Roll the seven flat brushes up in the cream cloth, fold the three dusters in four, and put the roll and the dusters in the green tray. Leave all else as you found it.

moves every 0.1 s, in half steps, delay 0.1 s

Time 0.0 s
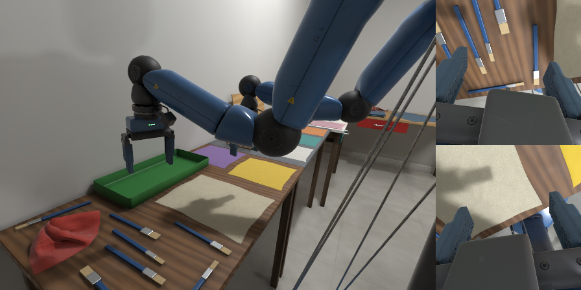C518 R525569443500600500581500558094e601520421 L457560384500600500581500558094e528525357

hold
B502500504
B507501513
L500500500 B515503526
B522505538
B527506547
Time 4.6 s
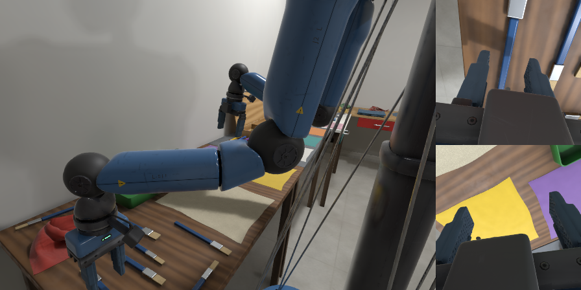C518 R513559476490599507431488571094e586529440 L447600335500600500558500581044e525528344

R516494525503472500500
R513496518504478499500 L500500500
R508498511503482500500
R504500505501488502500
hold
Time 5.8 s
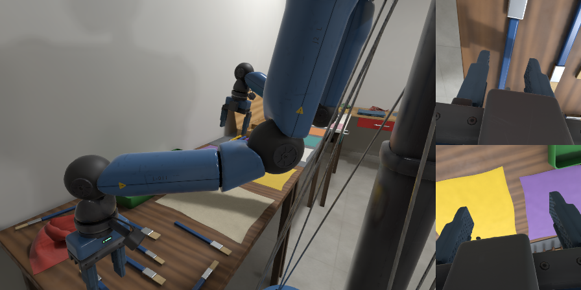C518 R516558481488599507417486553094e588529440 L447601334500600500558500581042e525528344

L500510500500500500500
L501512502
L500512500500500500497
L500510500
L500510500
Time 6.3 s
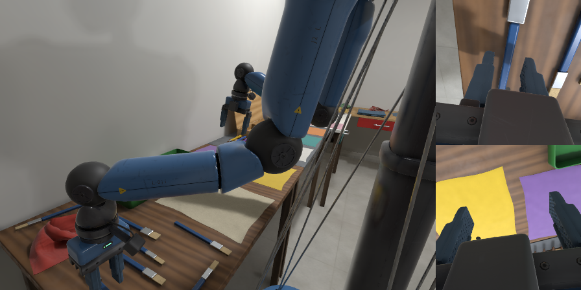C518 R516558481488599507417486553094e588529440 L446605335500600500558500581034e524528344

L498510501
L498510501
L500510500
L500510500
L500510500
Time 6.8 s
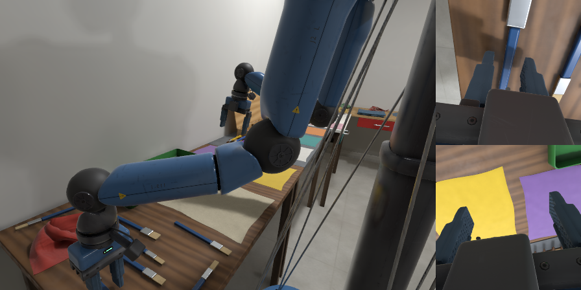C518 R516558481488599507417486553094e588529440 L446607335500600500558500581034e523528344

L500510500
L500510500
L500508500
L502508499
L500508500
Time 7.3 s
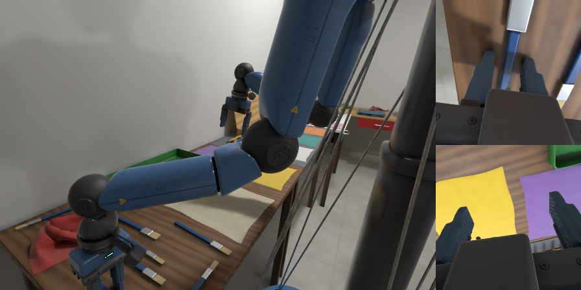C518 R516558481488599507417486553094e588529440 L446610335500600500558500581034e522528344

L500510500
L500500500
hold
hold
hold
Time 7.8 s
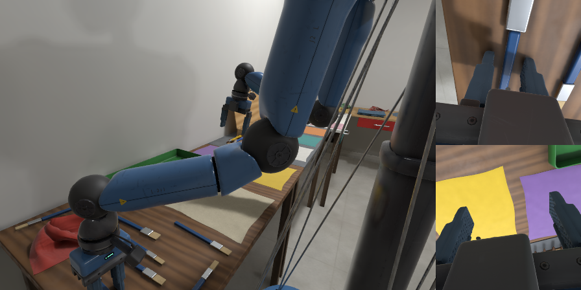C518 R516558481488599507417486553094e588529440 L446610335500600500558500581034e522528344

hold
hold
L500498497500500500496
L500498497500500500466
hold
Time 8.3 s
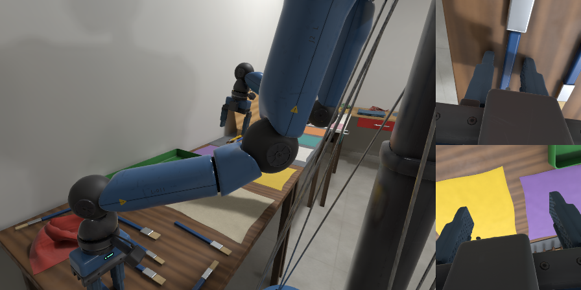C518 R516558481488599507417486553094e588529440 L446610334500600500558500581034e522528344

hold
hold
hold
hold
hold
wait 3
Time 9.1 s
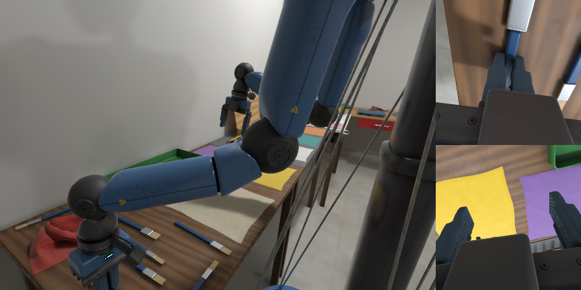C518 R516558481488599507417486553094e588529440 L446610334500600500558500581011e522528344

L501490502500502500500
L502482503
L502474506500504500500
L503468508500504500500
L504468509500504500500
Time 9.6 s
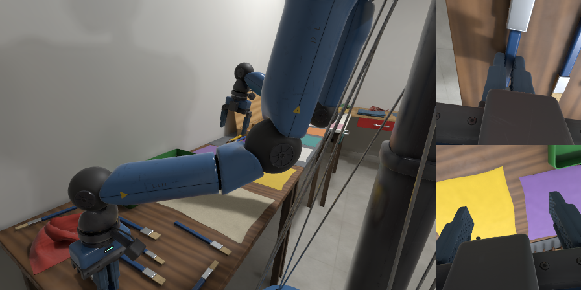C518 R516558481488599507417486553094e588529440 L447605336500600500560500580011e524528344

L507472512500506500500
L508476521500514500500
L512482533502522499500
L519486548502526499500
L523486565500530500500
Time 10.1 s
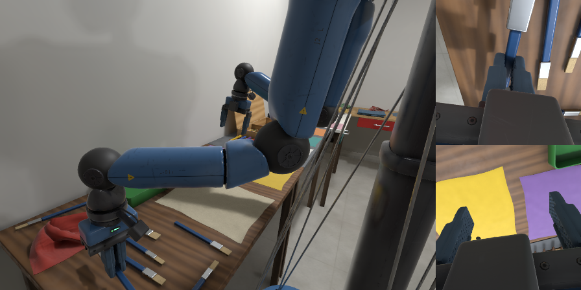C518 R516558481488599507417486553094e588529440 L450599343500600500572500569011e529529345

L529486578500532500500
L533486588502532499500
L535488594503534500500
L537490600501534502500
L538492601500534500500
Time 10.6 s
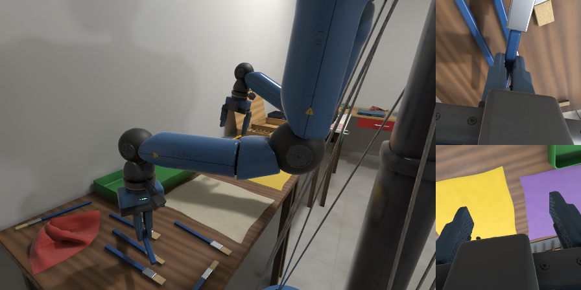C518 R516558481488599507417486553094e588529440 L458596365500600500589500546011e535529346

L539494599502536499500
L535496594502534499500
L533496588502532499500
L532500583502534499500
L531504582502534499500
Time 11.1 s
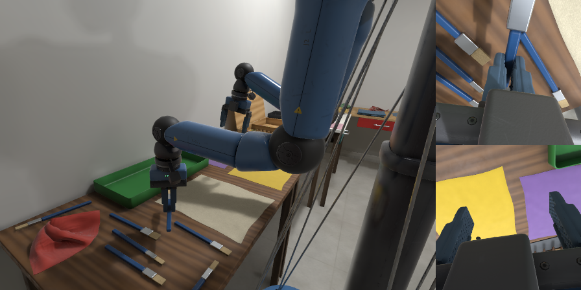C518 R516558481488599507417486553094e588529440 L468594391500600500599500515011e535529346

L531504584502534499500
L532506586502536499500
L533510588502536499500
L533512588502536499500
L532512583500534500500
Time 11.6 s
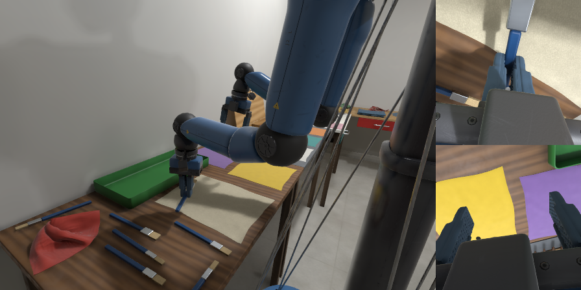C518 R516558481488599507417486553094e588529440 L477597414500600500598500481011e530529353

L529512576501534502500
L526514565503532500500
L522514556502528499500
L517512542502526499500
L513512528500522500500
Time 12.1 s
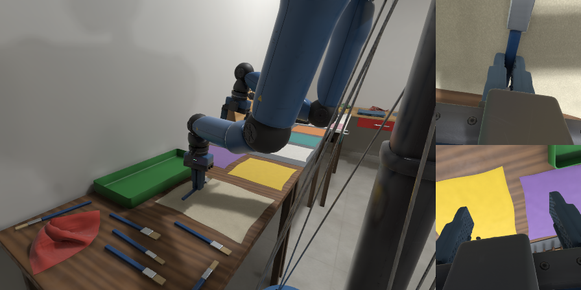C518 R516558481488599507417486553094e588529440 L485601434500600500587500451011e525526366

L509516516500512500500
L504518509
L504518505
L504520505
L502520503
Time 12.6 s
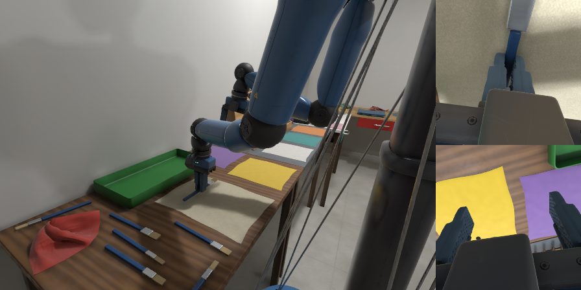C518 R516558481488599507417486553094e588529440 L487605436500600500584500446011e524525368

L502518503
L501514502
L501508502
hold
L500500500
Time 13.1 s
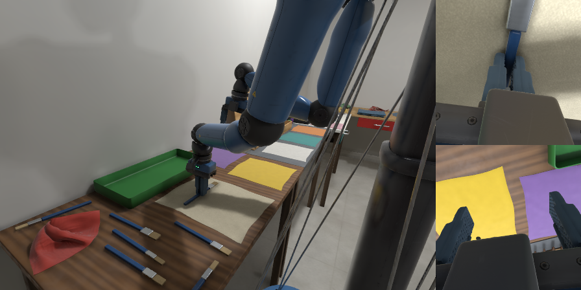C518 R516558481488599507417486553094e588529440 L487609437500600500584500446011e523525370

hold
hold
L500500500500500500510
L500500500500500500508
hold
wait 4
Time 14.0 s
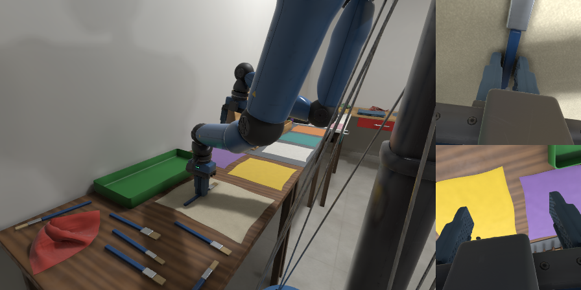C518 R516558481488599507417486553094e588529440 L487609437500600500584500446019e523525370

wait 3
L500488500
L500478500
L502474499
L500472497500498500503
L501474494500492500500
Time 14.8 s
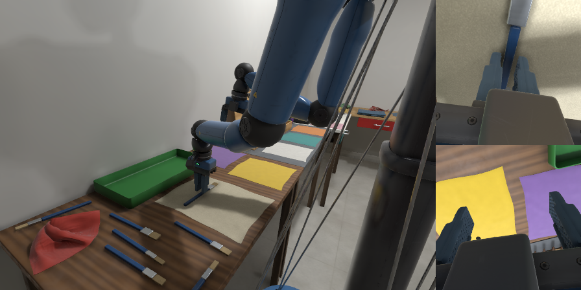C518 R516558481488599507417486553094e588529440 L487606437500600500584500446019e524525369

L500480490500484500505
L501482484500480500500
L502482476500476500500
L503484468500474500500
L501486462500472500504
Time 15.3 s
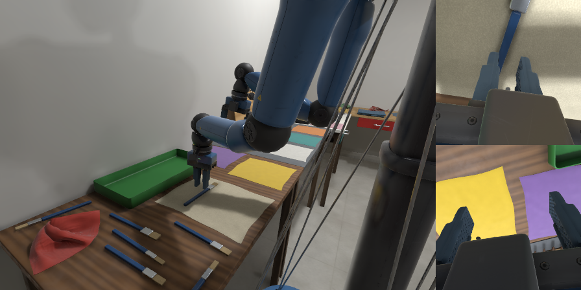C518 R516558481488599507417486553094e588529440 L487599432500600500592500462024e527527363

L503486458500470500500
L504486455499470498500
L503488453499468498500
L503490450500468500504
L503492450498468501500
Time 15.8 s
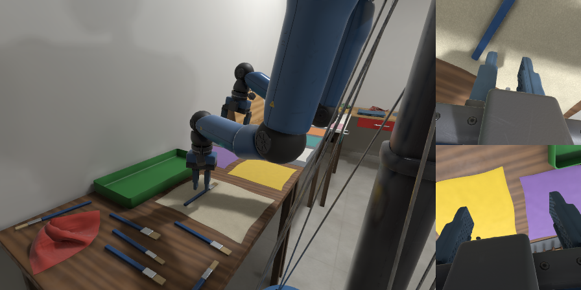C518 R516558481488599507417486553094e588529440 L488596420500600500600500490032e532529352

L504494452498468501500
L504496455500470500500
L503496458500470500500
L503498460500470500500
L502502459500470500503
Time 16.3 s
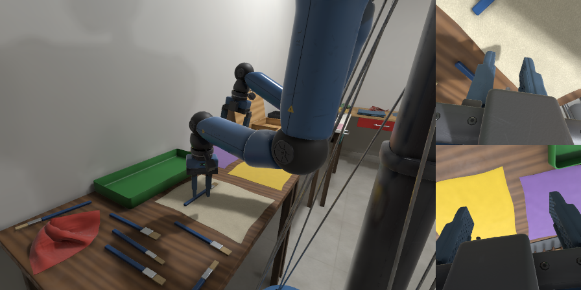C518 R516558481488599507417486553094e588529440 L489594408500600500598500520032e538529343

L502506456500470500500
L502506456500470500500
L504508455500468500500
L505510454498468501500
L504510455498468501500
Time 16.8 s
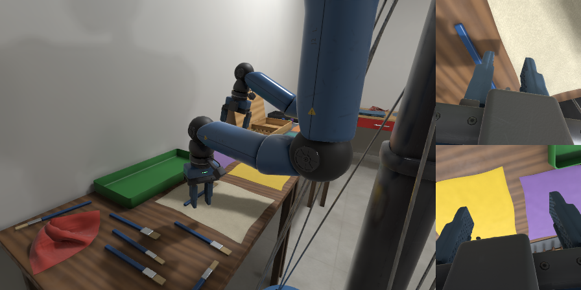C518 R516558481488599507417486553094e588529440 L489596397500600501589500545035e543529338

L502512456500470500500
L502514459499470498500
L503514463500472500500
L503514468500474500500
L501512472500474500500
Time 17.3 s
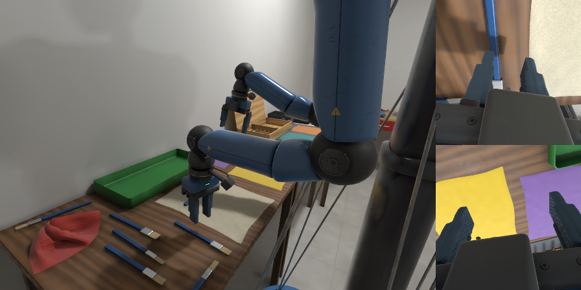C518 R516558481488599507417486553094e588529440 L490599385500600500572500569035e550527334

L500514480498478501500
L502514486498482501500
L501516492500490500500
L499516496
L499518496
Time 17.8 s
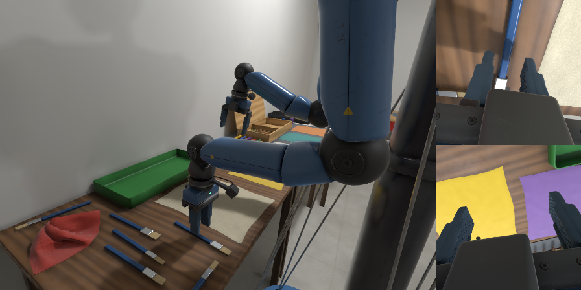C518 R516558481488599507417486553094e588529440 L490604380500600500558500581035e553527333

L500522497
L500520497
L500518497
L500514500
L500510500
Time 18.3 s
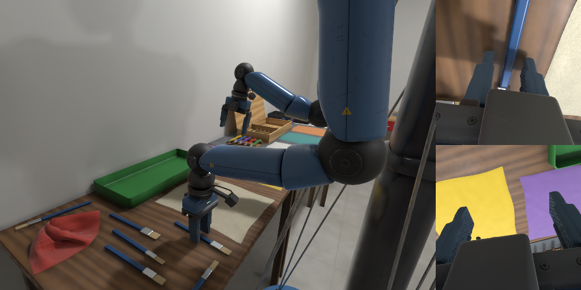C518 R516558481488599507417486553094e588529440 L490609379500600500558500581035e552527334

hold
hold
L502500499500500500465
hold
hold
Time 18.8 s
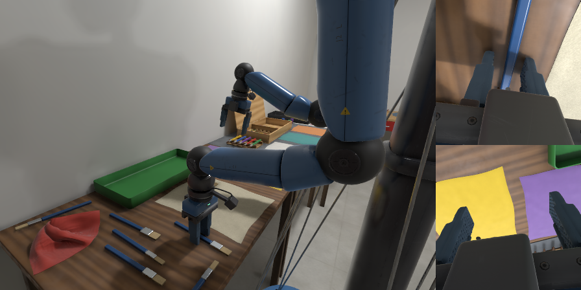C518 R516558481488599507417486553094e588529440 L490610379500600500558500581035e552527334

hold
hold
hold
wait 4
L500492503
L500484503
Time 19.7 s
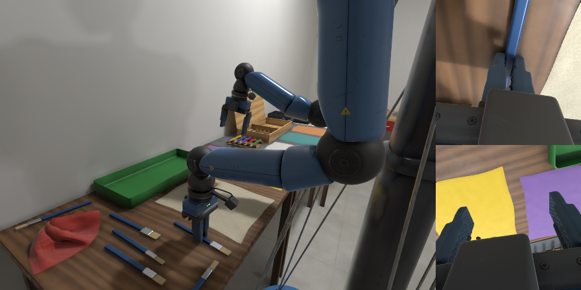C518 R516558481488599507417486553094e588529440 L490610379500600500558500581011e552527334

L500476503
L501470502
L501468504
L500472507
L500480510500508500500
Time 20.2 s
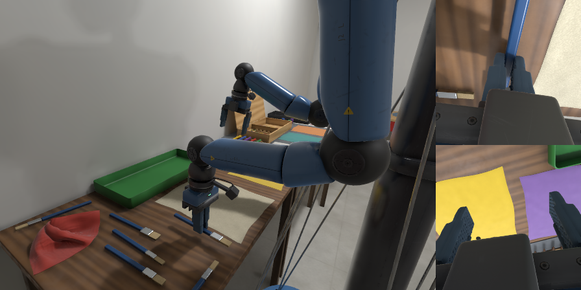C518 R516558481488599507417486553094e588529440 L490602380500600500558500581011e553527333

L500484513500516500500
L499484518500520500500
L499484526500524500500
L500486530500526500500
L501488534500528500500
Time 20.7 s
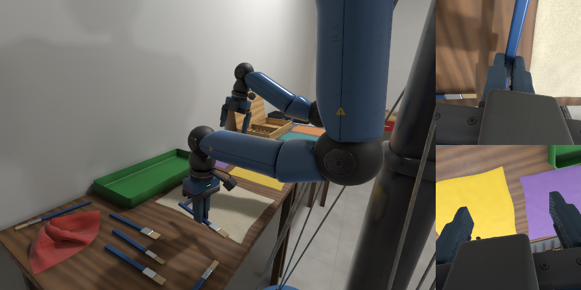C518 R516558481488599507417486553094e588529440 L490598386500600500573500568011e550527334

L501488539500530500500
L501490542500530500500
L501490542500532500500
L499490543502532499500
L499492543500532497500
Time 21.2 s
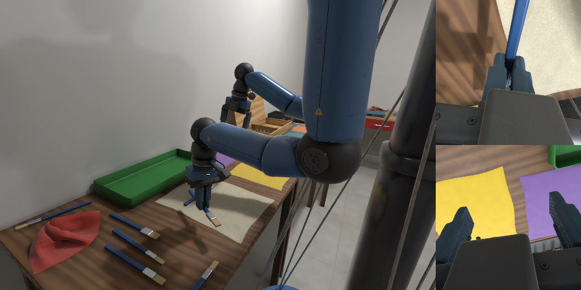C518 R516558481488599507417486553094e588529440 L491595396499600500589501546011e545528336

L499494543500532500500
L500496540500530500500
L501498539500530500500
L501498539500530500500
L500500537500528500500
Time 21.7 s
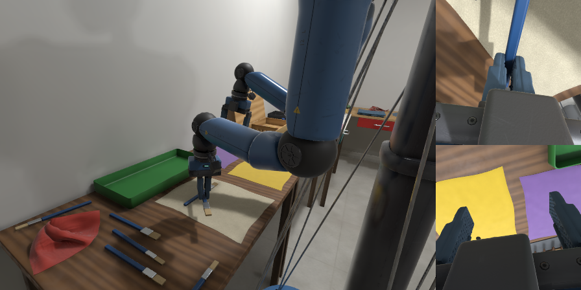C518 R516558481488599507417486553094e588529440 L491594408500600500598500518011e538529343

L500502540500530500500
L499504543502532499500
L501506544502532499500
L501508544500530500500
L499508543500530500500
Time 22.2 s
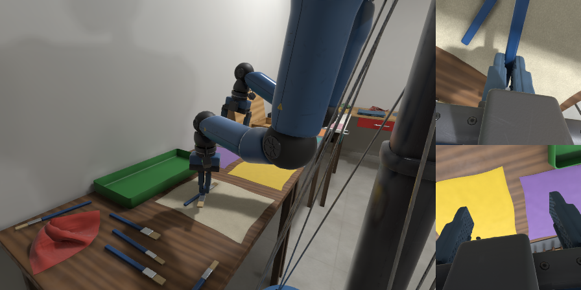C518 R516558481488599507417486553094e588529440 L491596420500600500599500485011e532529353

L500508540500532500500
L501510539501530502500
L500510537501528502500
L501510532502526499500
L500512527502526499500
